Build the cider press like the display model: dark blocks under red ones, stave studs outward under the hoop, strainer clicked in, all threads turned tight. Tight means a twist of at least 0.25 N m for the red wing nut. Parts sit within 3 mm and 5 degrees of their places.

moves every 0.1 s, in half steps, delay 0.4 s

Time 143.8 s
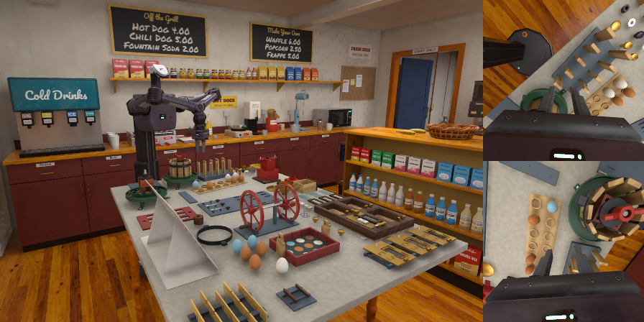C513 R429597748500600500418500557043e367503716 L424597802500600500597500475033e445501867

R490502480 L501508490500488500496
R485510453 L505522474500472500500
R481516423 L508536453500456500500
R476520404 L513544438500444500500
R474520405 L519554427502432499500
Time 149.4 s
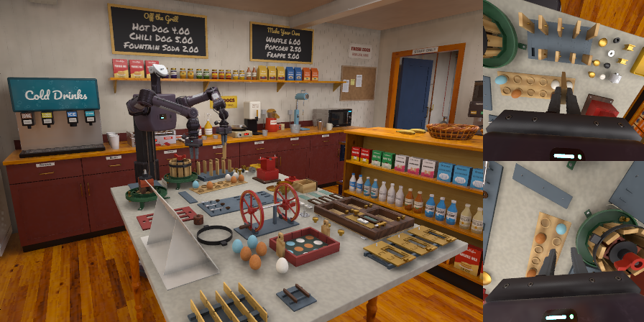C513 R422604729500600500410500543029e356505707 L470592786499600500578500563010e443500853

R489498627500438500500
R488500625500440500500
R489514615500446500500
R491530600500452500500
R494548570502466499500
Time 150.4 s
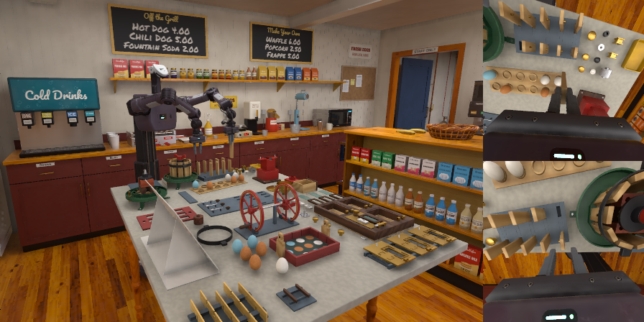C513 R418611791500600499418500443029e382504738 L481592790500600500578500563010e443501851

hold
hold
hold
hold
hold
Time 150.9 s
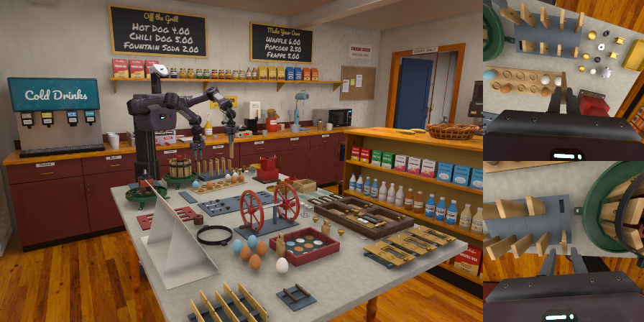C513 R418621794500600500420500439029e385510741 L481591789500600500578500563010e443500851

hold
R496498498
R495498496 L494498499
L493498497
hold
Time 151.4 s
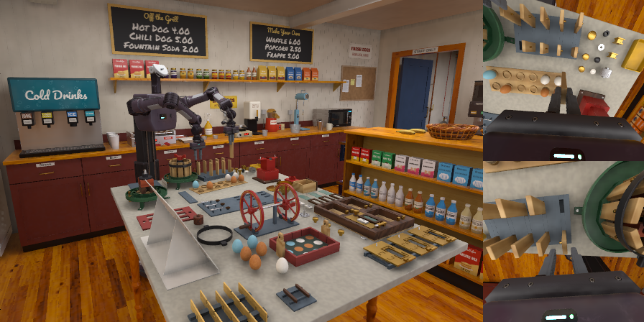C513 R418621794500600500420500439029e385510741 L481592789500600500578500563010e443500851

hold
hold
R498518497
R497538495500498500500
R496542498
R497534499
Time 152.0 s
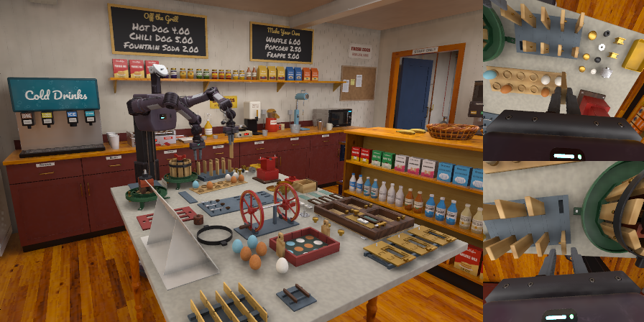C513 R418620793500600500420500439029e385510740 L481592789500600500578500563010e443500851

R497518499
hold
R497498499
R497498499500500500471
hold
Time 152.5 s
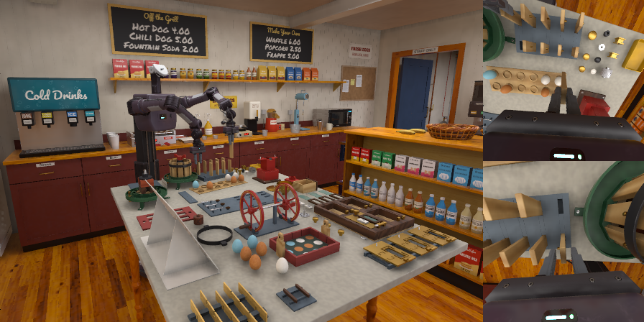C513 R418629793500600500421500439029e386515742 L481592789500600500578500563010e443500851

hold
hold
hold
hold
hold
hold
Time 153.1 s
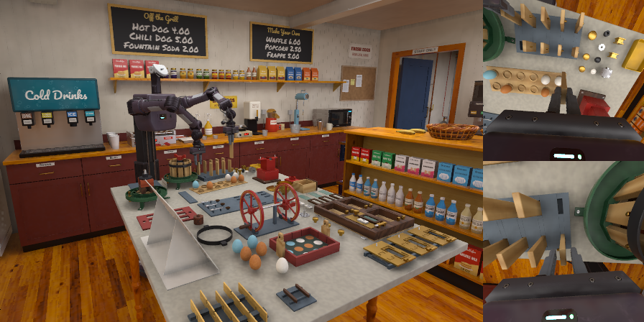C513 R417630793500600500421500439020e386516742 L481592789500600500578500563010e443500851

R497476499
R497448499
R496420498
R497400499
R497386499
R496382500
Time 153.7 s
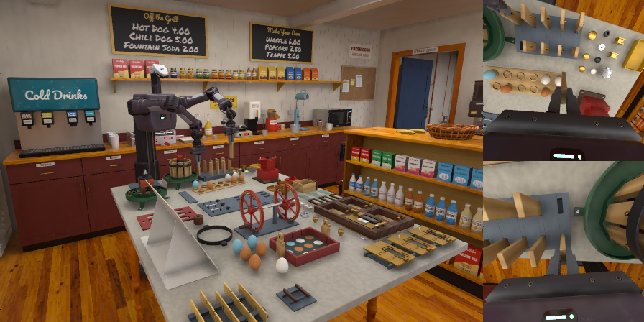C513 R418628793500600500421500439010e386515741 L481592789500600500578500563010e443500851

R497380499
R497380499
R497390499
R497402499e464434510
R497426499e469444514
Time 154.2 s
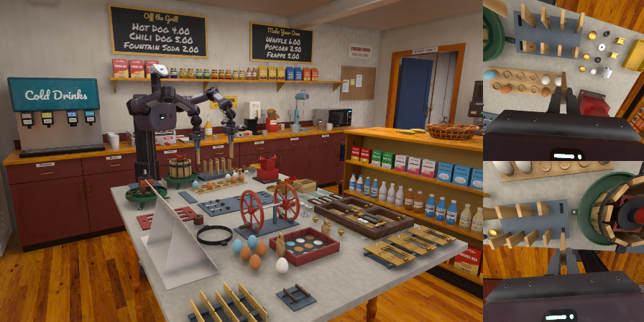C513 R418600793500600500421500439010e380498737 L480592789500600500578500563010e443500851

R496452500e482468509
R497476499
hold
hold
hold
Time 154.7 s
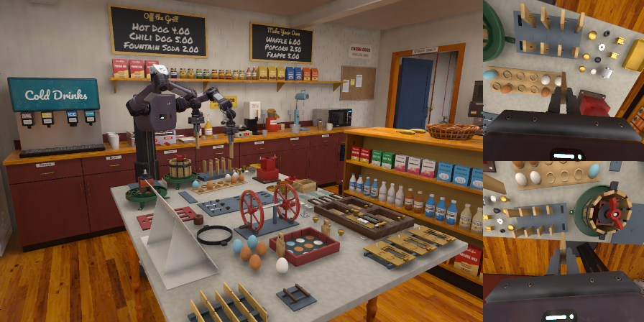C513 R418572793500600500421500439010e371481738 L481592789500600500578500563010e443500851

B500499499
B502494492
B506485480
B510473466
B513462453
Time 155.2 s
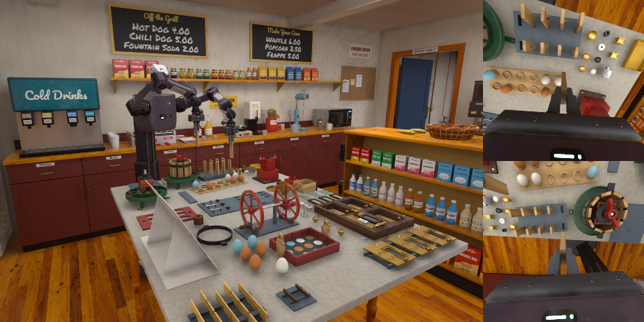C513 R418570793500600500421500439010e370479738 L481592789500600500578500563010e443500851

B515454442
B516449434
B517445430
B517444429
B516445430
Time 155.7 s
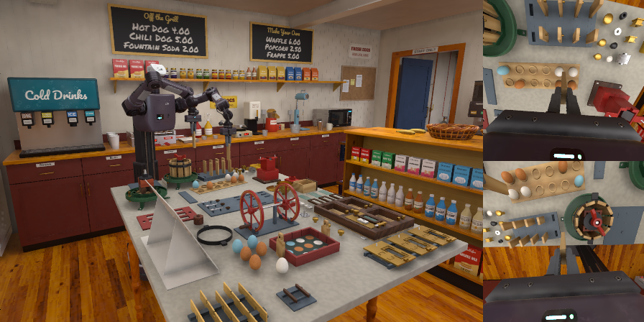C513 R412570774500600499415499447010e358479722 L474592764500600499584501555010e442500827

B515449435
B514454442
B512462451
B509472463
B506483477
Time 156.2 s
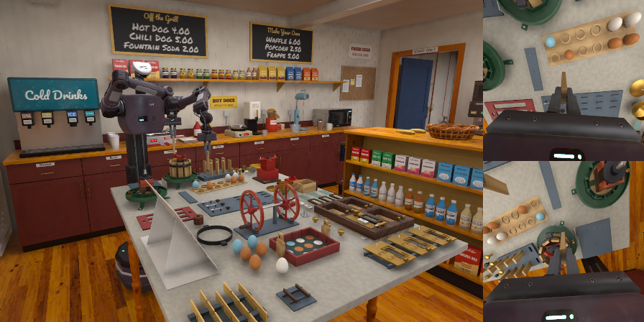C513 R386570723500600500404500471010e322479689 L443592697500600500595500531010e430500768

B503493491
hold
hold
hold
hold
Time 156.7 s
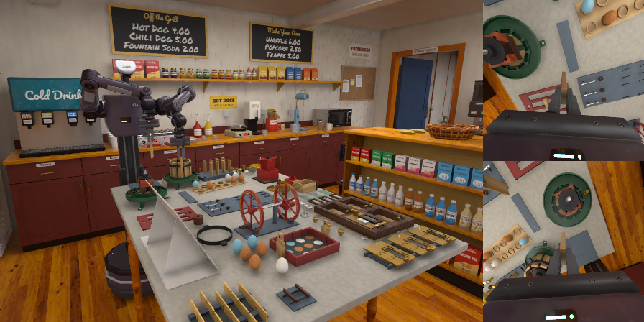C513 R361570695500600500401500488010e294479673 L414591659501600501599499514010e414500733

hold
R492498498
hold
hold
hold
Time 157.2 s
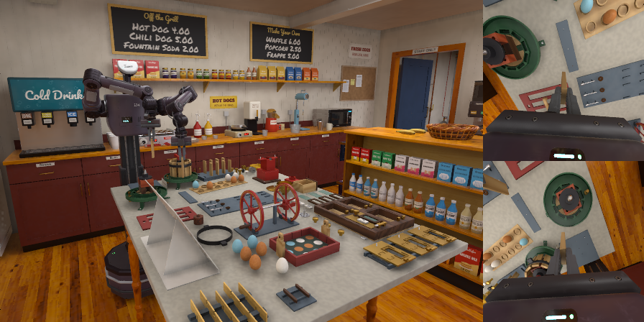C513 R363570696499600500401499488010e294479673 L416592661500600500599500514010e414500733

R506500482500504500500 L518498515
R514502458500510500500 L539498525
R525510438500514500500 L558498533
R532520426500516500500 L568500538
R532534426499516498500 L557498535
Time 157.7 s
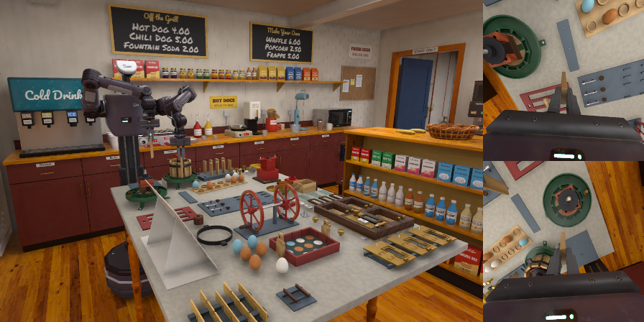C513 R363570696500600500401500488010e294479673 L415592660500600500599500514010e414500732

R527546434499516498500 L539498525
R520554445499514498500 L516496514
R515560456499510498500
R511564468499506498500
R508564479500506500500
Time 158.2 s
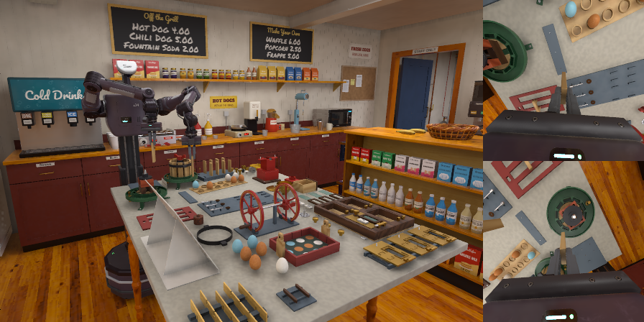C513 R370574679499600500400499501010e298483672 L430592668500600500599500514010e420500740

R505562485
R502560492499502498500
R500558496499502498500
R498554497 L497498502
R497546499
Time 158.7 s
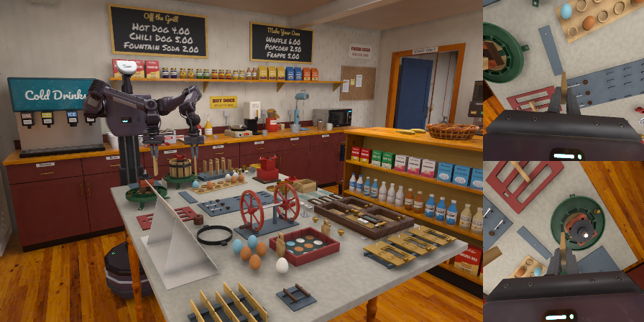C513 R375592667500600500400499510010e305494670 L433591670500600500599500514010e421500741

R496536500
R497520502
hold
hold
hold
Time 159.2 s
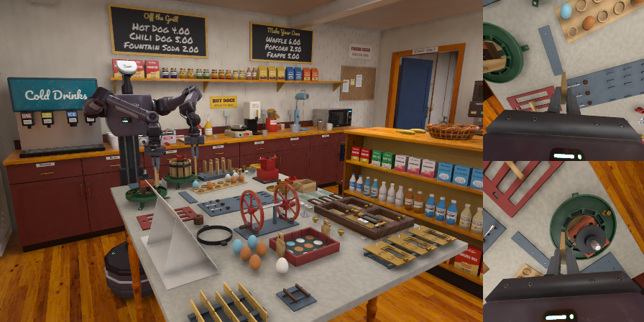C513 R376607665500600500401500511010e308504669 L433592670500600500599500514010e421500742

hold
R494506499
R493512497
R493514497498500501500
R496514500
R497516502
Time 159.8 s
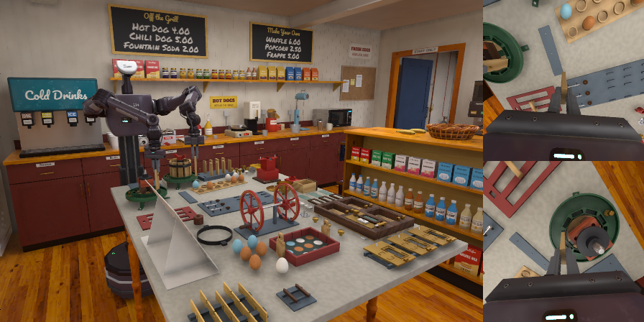C513 R376610665500600500401500511010e309505669 L433592670500600500599500514010e421500742

R496520500
R496520500
R496514500
R496506500
hold
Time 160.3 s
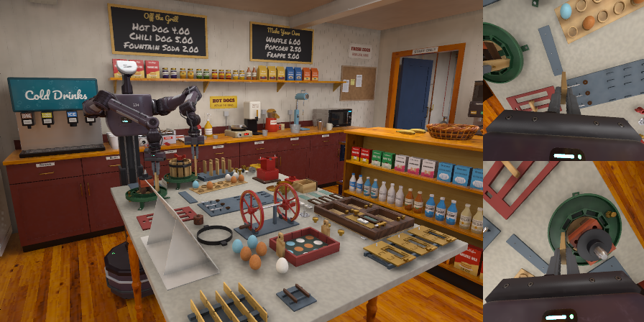C513 R376614665499600499401499511010e310508669 L433592670500600500599500514010e421500742

hold
R497500502500500500510
R497500502500500500508
hold
hold
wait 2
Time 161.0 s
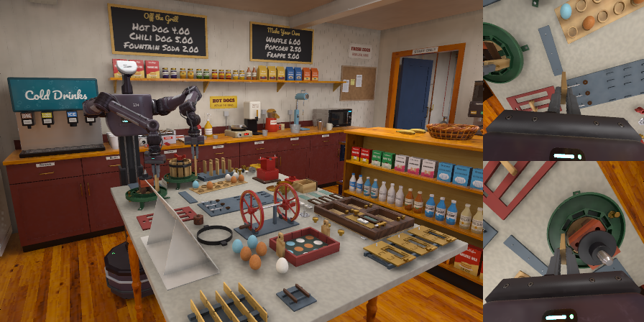C513 R376618665499600500401500511010e310510669 L433592670500600500599500514010e421500742

R496484500
R496462500
R489436493500502500500
R481416484500506500500
R461414468500510500500 L494486501
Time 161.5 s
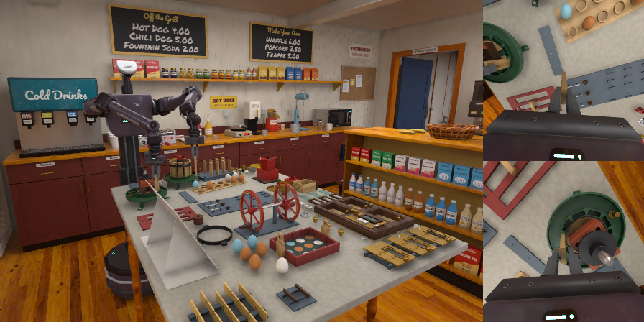C513 R376618665499600499401499511018e310510669 L433592670500600500599500514010e421500741

R440430448500516500500 L491464501500502500500e489482493
R424456430502522499500 L479454496500512500500e484474493
R413480420502524499500 L459460490500524500500
R408494416500524500500 L433476483500538500500
R410498415500524500500 L408488477500554500500
